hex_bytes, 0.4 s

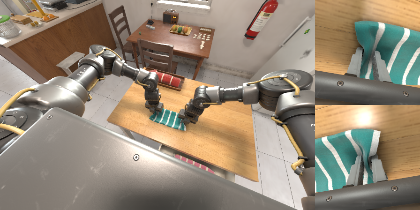R 178 668 288, -8 100 3, 93 9 -36, 16. L -12 668 358, 9 100 -3, 93 -9 -36, 21. Base. Camera 1522, 0 84 54, 100 0 0

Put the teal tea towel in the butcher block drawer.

7FE7CC80E883800800F0080183A808784806800EF0800800800
